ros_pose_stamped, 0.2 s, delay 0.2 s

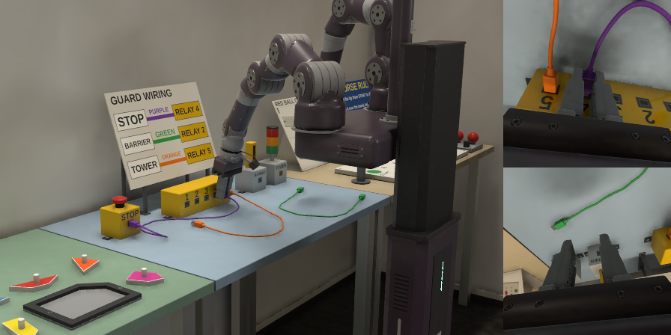R 394 -290 168, 33 -5 -94, 14 99 -1, 34. L 546 -54 48, 22 0 -98, 0 100 0, 15. Base. Camera -800 1647 640, 57 -79 -23, -81 -59 1
right_pose: {position: {x: 0.3943, y: -0.2895, z: 0.1678}, orientation: {x: 0.068, y: 0.983, z: -0.014, w: 0.168}}
right_gripper: {position: 0.0338}
left_pose: {position: {x: 0.5465, y: -0.0542, z: 0.0480}, orientation: {x: -0.001, y: 0.994, z: -0.002, w: 0.111}}
left_gripper: {position: 0.0148}
base: {forward: 0.0000, left: 0.0000, turn_left: 0.000}

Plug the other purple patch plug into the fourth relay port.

right_pose: {position: {x: 0.3939, y: -0.2897, z: 0.1677}, orientation: {x: 0.068, y: 0.983, z: -0.015, w: 0.168}}
left_pose: {position: {x: 0.5628, y: -0.0542, z: 0.0485}, orientation: {x: -0.001, y: 0.994, z: -0.002, w: 0.114}}
left_gripper: {position: 0.0000}
